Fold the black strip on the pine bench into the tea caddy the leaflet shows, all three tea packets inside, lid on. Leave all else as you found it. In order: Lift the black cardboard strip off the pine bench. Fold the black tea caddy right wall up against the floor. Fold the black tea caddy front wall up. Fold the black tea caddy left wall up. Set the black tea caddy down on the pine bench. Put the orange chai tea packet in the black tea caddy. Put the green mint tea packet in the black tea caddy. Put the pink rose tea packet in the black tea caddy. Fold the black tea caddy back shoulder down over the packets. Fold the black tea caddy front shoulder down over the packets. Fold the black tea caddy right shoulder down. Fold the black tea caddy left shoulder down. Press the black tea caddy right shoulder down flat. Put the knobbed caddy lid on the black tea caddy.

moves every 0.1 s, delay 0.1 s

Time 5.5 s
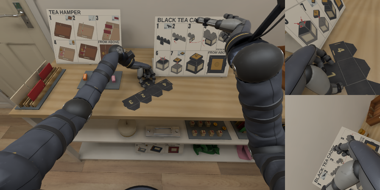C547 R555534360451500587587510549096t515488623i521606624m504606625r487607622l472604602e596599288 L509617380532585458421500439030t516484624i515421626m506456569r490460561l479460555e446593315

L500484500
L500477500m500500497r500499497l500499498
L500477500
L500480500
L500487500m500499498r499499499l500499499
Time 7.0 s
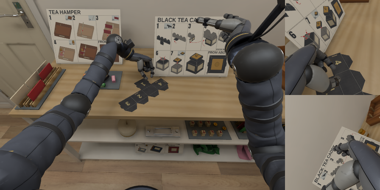C547 R555534360451500587587510549096t515488623i521606624m504606625r487607622l472604602e596599288 L508606379532585457421499439007t515469624i516438625m506456574r490460566l479461559e446588317

L497500499500499500500t499519501i499481501
L496500499t500515500
L496500500500499500500
L496500500500499500500
L496500499500498500500
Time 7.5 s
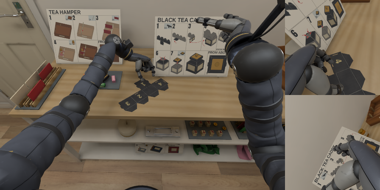C547 R555534360451500587587510549096t515488623i521606624m504606625r487607622l472604602e596599288 L507606379532585458421499438036t515488624i515419626m506456574r490460566l479461559e444589316

L496500499
L496499500500499500500
L496499500500499500500
L496500499500499500500
L496500499500499500500
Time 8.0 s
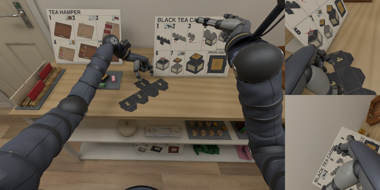C547 R555534360451500587587510549096t515488623i521606624m504606625r487607622l472604602e596599288 L505605379533585459423499436037t515489624i515419626m506456574r490460566l479461559e442591315

L497500499500499500500
L497500500500499500500
L497500500
hold
hold
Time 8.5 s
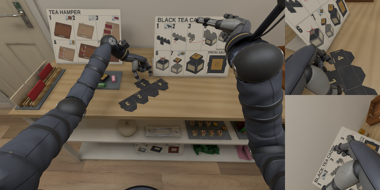C547 R555534360451500587587510549096t515488623i521606624m504606625r487607622l472604602e596599288 L503605379534585459424499435037t515489624i515419626m506456574r490460566l479461559e441592315

hold
L500509500
L500517500
L500522500
L500521500
L500518499
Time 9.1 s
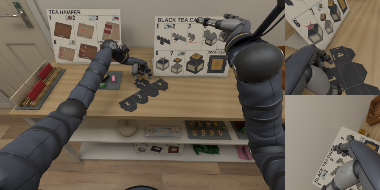C547 R555534360451500587587510549096t515488623i521606624m504606625r487607622l472604602e596599288 L503612379534585459424499435037t515489624i515419626m506456574r490460566l479461559e441594313

L500513499
L500509500
L500507500
Li500498499
Lt500495500i500504499
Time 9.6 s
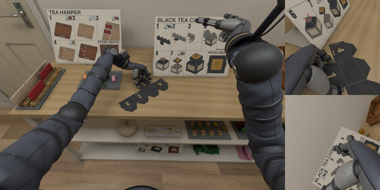C547 R555534360451500587587510549096t515488623i521606624m504606625r487607622l472604602e596599289 L503617379535585460424500435036t515489624i515419626m506456574r490460566l479461559e441596313

Lt499487500i499512500
hold
Lt499488500i500512500
Lt499498499i500503499
Lt500494499i501507499m501500499r500500499l500499499
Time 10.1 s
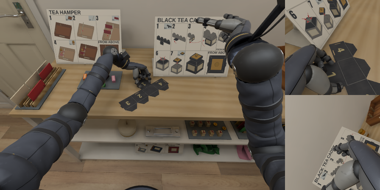C547 R555534360451500587587510549096t515488623i521606624m504606625r487607622l472604602e596599289 L503617379535585460424500435030t516483625i515421626m506456574r490460566l479461559e441596313

L500507499t500490498i501512498m501500497r500500497l501500497
Lt500489498i501513498l501500497
Lm500500497r500500497l501499497
L500504498m500500497r500500497l501500497
L500501498m500500497l500500498
L500498499m500500497r500500497l500500498
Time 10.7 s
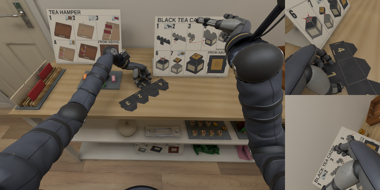C547 R555534360451500587587510549096t515488623i521606624m504606625r487607622l472604602e596599288 L503617379534585460424500435030t516484624i516421626m507456569r490460561l479460555e441596312

L500493499
L500484499m500500497r500499497l500499498
L500477500
L499476500m500500497r500499498l500499498
L500479500
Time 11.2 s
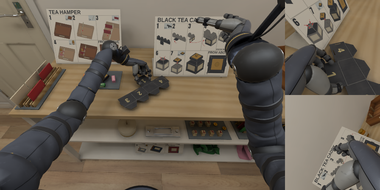C547 R555534360451500587587510549096t515488623i521606624m504606625r487607622l472604602e596599288 L503611379534585459424499435030t516484624i515421626m507456566r490459558l479460552e441594313

L500488500
Lm500499499r500499499l500499499
hold
hold
R500498500 L500498500
R500494500e500494500 L500494500e499494500
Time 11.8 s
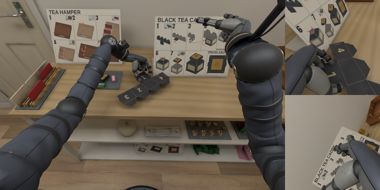C547 R555534360451500587587510549096t515488623i521606624m504606625r487607622l472604602e596599288 L503606379534585459424499435031t516484624i515421626m507455563r490458556l478458551e441592315

R500488500e500488499 L500488500e499487500
R500481499e500482499 L500481499e499482500
R500476499e499478502 L500477499e500479500
R500473499e499475504 L500474500e500477501
R500477500e500477502 L500476500e500478501
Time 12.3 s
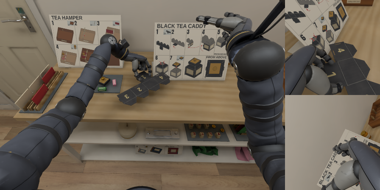C547 R555533360451500587587510549096t515488623i521606624m504606625r487607622l472604602e596600289 L503604379534585459424499435031t516484624i515421626m507455563r490458556l478458551e441592315

R500480500e500480500 L500480500e500480500
R500481500e500480500 L500481500e500481500
R500481500e500481500 L500481500e500481500
R500482500e500482499 L500482499e500482499
R500481500e500481499 L500481499e500481499
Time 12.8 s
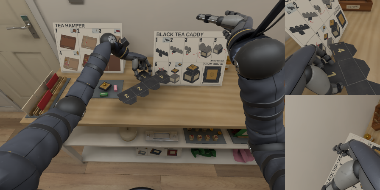C547 R555532360451500587587510549096t515488623i521606624m504606625r487607622l472604602e596599290 L503604379534585459424499435031t516484624i515421626m507455563r490458556l478458551e441592315

R500479499e500479500 L500479500e500479500
R500479499e500480500 L500479500e500479500
R500480500e500480500 L500480500e500480500
R499481500e500481499 L500481500e500481500
R500481500e500481499 L500481500e500480500
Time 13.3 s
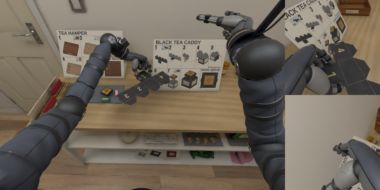C547 R555532360451500587587510549096t515488623i521606624m504606625r487607622l472604602e596599289 L503604379534585459424499435031t516484624i515421626m507455563r490458556l478458551e441592315

R500482500e500481498 L500482500e500481499
R500485500e501484496 L500485500e500482498
R500491499e501490496 L500491500e500489499
hold
hold
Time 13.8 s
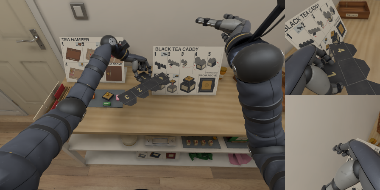C547 R555534360451500587587510549096t515488623i521606624m504606625r487607622l472604602e596599288 L503606379534585459424499435031t516484624i515421626m507455563r490458556l478458551e441592315

hold
hold
hold
R499508498498500503500t500507501i500493501m500492500r500493500l500495503 L506504495
R499519496495500506500t500512501i500488501m500488500r500488500l500491505 L513511491500499499500
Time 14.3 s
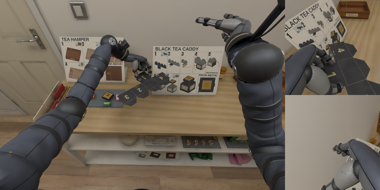C547 R555534360451500587587510549096t515488623i521605624m504606625r487606622l472604602e596599288 L503606379534585459424499435031t516484624i515421626m507455563r490458556l478458551e441592315

R498532494491499510500t500512501i500487501m500488500r500488500l500491504e495518487 L523520485499499499500
R498544491488499513500t500512500i500489500m500488500r500488500l501490504e493523481 L530527480498499498500
R498551489487499515500t500512500i500489500m500488500r500488500l501492503e491529476 L534530478498499498500
R497555489486499517500t500513500i500489500m500488500r500488500l500487502e489530472 L533528479499498498500
R496556489485498517500t500513500i500489500m500488500r500488500l500486501e489528469 L526521483
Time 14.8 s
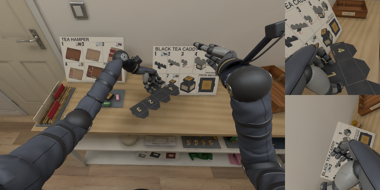C547 R554556356449506586580539545063t515508624i521585626m504586625r488586622l473590609e592610280 L518618370537583458425499433031t516484624i515421626m507455563r490458556l478458551e445601309

R496556489485498517500t500511500i500488500m500488500r500488500l500489500e489526466 L516514489499499499500
R497556488485499517500t500509500i500495500m500495500r500495500l500497499e490524465 L508507495
R497556488485499517500t500502500i500495500m500495500r500495500l500497500e490522464
R497556489485499517500t500502500m500497500l500497500e489519463
R497556489485498517500t500502500i500496500m500498500e490516463
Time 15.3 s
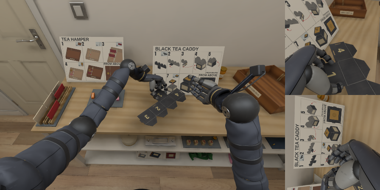C547 R552588349443513581561573531038t515520624i521573626m504573625r488574622l472576609e587624260 L525624366539582458426500432031t516484624i515421626m507455563r490458556l478458551e449606305

R497556489485498516500t501510498i500493499m500497499e491513463
R498556489485499516500t500501500i500499500m500499500e491510466 L500500499
R498554489486499516500i500502500e492507470
R498550490487499515500e493506475
R498537493490499511500e495503483
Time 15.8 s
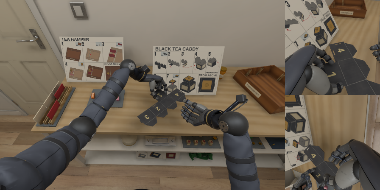C547 R550618343437517576534594508033t515523624i521571625m504571625r488572622l472574609e582631241 L525624365539582458426500432031t516484624i515421626m507455563r490458556l478458551e449606305

R499524495493499507500
R500512498
R499504499499500501500
hold
R500499500
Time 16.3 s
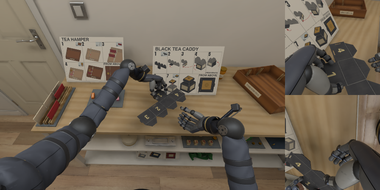C547 R550628341434517574525597500034t515522624i521572626m504571625r488572622l472574609e581632235 L525624365539582458426500432031t516484624i515421626m507455563r490458556l478458551e449606305

hold
hold
R495500506t500503500i500498500m500499500r500498500l500498500
R489500512t501509498i500495499m500498499r500493500l500494500
R483500518t500505500i500495500m500495500r500495500l500495500
R481500522t500504500i500495500m500495500r500495500l500495500e497498523
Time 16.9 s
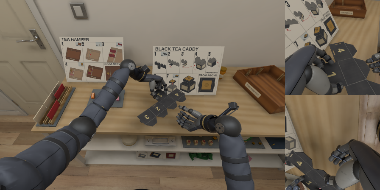C547 R547627344434517574525597500029t515525624i521570625m504570625r488570622l472572609e579632238 L525624366539582458426500432031t516484624i515421626m507455563r490458556l478458551e449606305

R481499522e505495523
R485500519t500507498i500496499m500498499e502496520
R487500515t501517495i500491498m500496499
R489500512t500501500i500499500m500499500
R492499508t500504499i500497499m500498500
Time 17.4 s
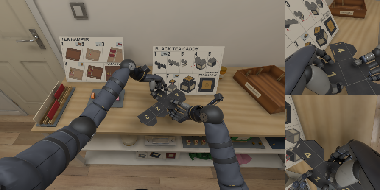C547 R538627354435517574525597500013t516535622i521562624m504564624r488565622l472567609e577631249 L525624365539582458426500432031t516484624i515421626m507455563r490458556l478458551e449606305

R495499505t499490503i500505501m500501501
hold
hold
R500500500t500502501i500498501m500496500r500495500l500495500
Rt500505500i500496500m500495500l500494500
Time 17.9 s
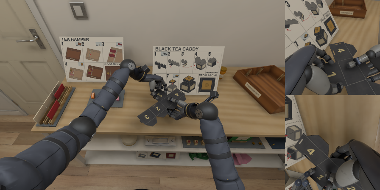C547 R536627357435517574525597500019t515530624i521564625m504564625r488565622l472567609e575630252 L525624365539582458426500432031t516484624i515421626m507455563r490458556l478458551e449606305

Ri500495500m500495500r500494500l500494500
Rt500505500i500494500m500495500r500494500l500494500
Rt500504500m500495500r500495500l500494500
Rt500504500i500495500m500495500r500494500l500494500
Rt500505500i500494500m500495500r500495500l501495500
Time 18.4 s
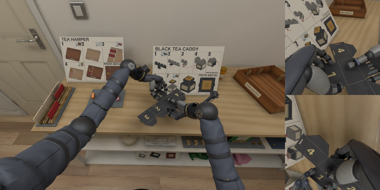C547 R536627357435517574526597500005t515537624i521557626m504556626r488556622l472558610e575630252 L525624365539582458426500432031t516484624i515421626m507455563r490458556l478458551e449606305

Rt500505500i500494500m500496500
Rt500505498i500496498m500498499r500495500l500496500
Rt502519492i499489495m500496497
Rt504531483i498483491m500493495
Rt505533481i498481490m501492495
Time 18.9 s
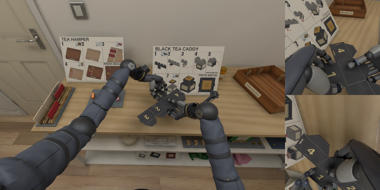C547 R536627357435517574525597500000t515540624i521554626m504552625r487549622l472551610e575630252 L525624365539582458426500432031t516484624i516421626m507455563r490458556l478458551e449606305

Rt504532482i500480490m501491495r501493497l500499500
Rt504530483i501479490
Rt503530484
Rm501491496r502495497
hold
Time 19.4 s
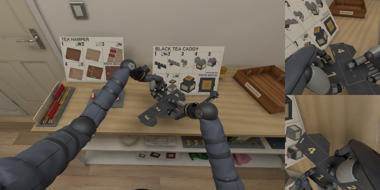C547 R535627357434517574526597500000t516543623i522554625m504551624r487548622l472550610e575630252 L525624365539582457426500432031t517484624i516421626m507455563r490458556l478458551e449606305

Lt499489499r499499500
Lt499492499i500509499m500500502r500500501l500501501
Lt499499500i500502500m500501507r500501503l501502505
Lt498504500i499497500m500500508r500502508l501503506
Lt498505500i500497500r500501505l501501505
Li500496500m500500505
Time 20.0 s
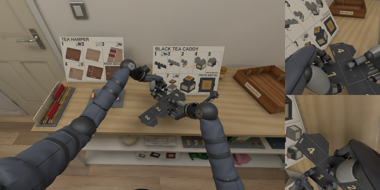C547 R536627357435517574526597500000t517542623i522554626m505551625r488548622l472549610e575630252 L525624365539582458426500432032t516485624i515420626m507456570r490459562l479461556e449606305

Li500498500r500500502l500500502
Lr500501503
Li500501500r500500502l500500502
L500499500r500500502
L500497500e495497503
L500493500500500499500e492495504
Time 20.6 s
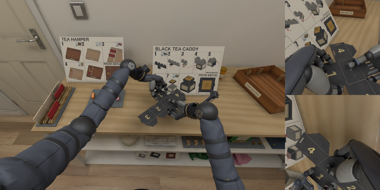C547 R536627357435517574526597500000t517542623i522554626m505551625r488548622l472549610e575630252 L525624365539582457426500433037t515489624i515418626m507456574r490460566l479461559e449606305

L498489500500499498500t500496500i500504500e491495503
L494486499498496495500e485499500
L489486497495492491500t500497500i500503500e478506494
L484489496493488486500t500497500i500503500e476516484
Rt501530484m500492496r501494497 L479491496492486483500t501492499i501508499m500500498r500500498l500500499
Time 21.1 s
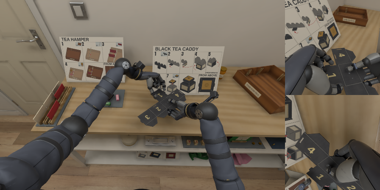C547 R536628357434517574525597500000t517542623i522554626m505551625r488548622l472549610e575630252 L522617365550575458433504426032t515486624i515422626m507456574r490460566l479461559e441606305

L477494495491484481500t500499500i500500499m499500500r499500500l500500501
L477496494490483480500i500497500r500500501
L479500493490484480500m500500501r500500501
L481503493491484480500t500502500
L483509492491483480500
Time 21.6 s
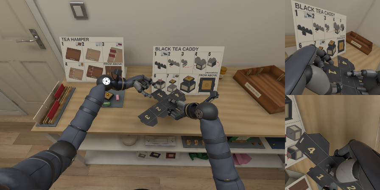C547 R536627357434517574526597500000t517542623i522554626m505551625r488548622l472549610e575630252 L511614362584545469461510409030t515484624i515422625m506456574r490460566l478461560e432619287

L484514490491484480500
L487518489491485482500e506519454
L490522490492486484500e502513460
L496528493494490488500e502509471
L501532495496494492500e502505482
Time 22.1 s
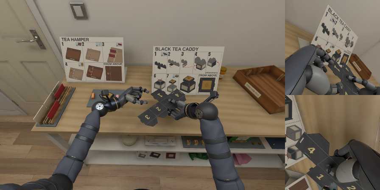C547 R536628357435517574525597500000t517542623i522554626m505551625r488548622l472549610e575630252 L505622358599511491491504400031t515485624i515421625m506456574r490460566l478461560e433631263

L504528497498497496500e499501493
L504521498e496499499
L503511499e497499501
Rt500530484m500493497 Le499500501
L500500500500500500500
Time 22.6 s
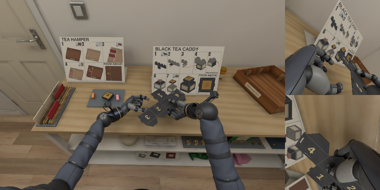C547 R536628357435517574526597500000t517542623i522554626m505551625r488548622l472549610e575630252 L506633357600505495495502400031t515485624i515421625m506456574r490460566l478461560e433632259

hold
L501499500
L506499499
L511499498499500500500
L518498497
L521497497498500499500e501499505
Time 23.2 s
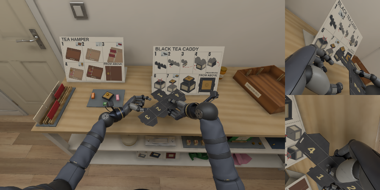C547 R536627357435517574526597500000t517542623i522554626m504551625r488548622l472549610e575630252 L510632356600505495495501400031t515485624i515421625m506456574r490460566l478461560e434632259

L516493497
L507488498499500500500
L503483498
L502480498
Rt499530484i497478489m500493496 L505480497
